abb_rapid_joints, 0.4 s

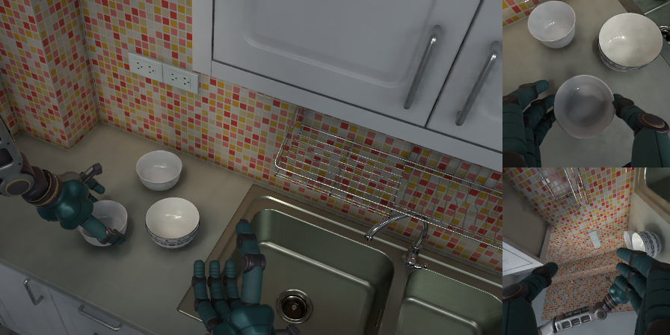R joints 68 48 16 124 85 73 11, 603 -328 306, 81 57 11, -9 31 -95, 136, tips 0 -81 232, 37 80 235, 0 83 234, -37 84 234. L joints -23 55 -28 122 -28 -24 97, 690 87 79, 46 -20 -87, -46 -89 -5, 124, tips 0 72 237, 37 -96 235, 0 -81 237, -37 -73 237. Torso joints 222. Camera 66 -541 1156, 66 23 -71, 40 -91 8
T_ROB_R: MoveAbsJ [68.1,48.3,15.9,124.1,84.6,73.5,10.9], vmax, fine, tool0;
T_ROB_R: g_MoveTo 135.8;
T_ROB_R: Set_thumb [0.0,-81.0,231.8];
T_ROB_R: Set_index [36.8,80.0,234.8];
T_ROB_R: Set_middle [0.0,83.1,234.5];
T_ROB_R: Set_ring [-36.8,83.6,234.4];
T_ROB_L: MoveAbsJ [-22.8,54.8,-27.9,122.4,-28.3,-23.8,97.0], vmax, fine, tool0;
T_ROB_L: g_MoveTo 124.2;
T_ROB_L: Set_thumb [0.0,71.5,236.5];
T_ROB_L: Set_index [36.8,-95.6,234.5];
T_ROB_L: Set_middle [0.0,-81.0,236.5];
T_ROB_L: Set_ring [-36.8,-73.2,237.3];
Set_torso [222.4];

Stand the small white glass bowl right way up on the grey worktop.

T_ROB_R: MoveAbsJ [68.1,48.5,15.9,123.9,84.5,73.5,11.0], vmax, fine, tool0;
T_ROB_R: g_MoveTo 135.0;
T_ROB_R: Set_thumb [0.0,-81.4,232.3];
T_ROB_R: Set_index [36.9,80.5,235.0];
T_ROB_R: Set_middle [0.0,83.4,234.6];
T_ROB_R: Set_ring [-36.9,83.8,234.4];
T_ROB_L: MoveAbsJ [-23.2,55.3,-28.2,122.3,-27.7,-24.0,96.8], vmax, fine, tool0;
T_ROB_L: g_MoveTo 109.5;
T_ROB_L: Set_thumb [0.0,54.9,236.2];
T_ROB_L: Set_index [36.9,-95.0,234.6];
T_ROB_L: Set_middle [0.0,-67.4,236.7];
T_ROB_L: Set_ring [-36.9,-61.5,237.2];
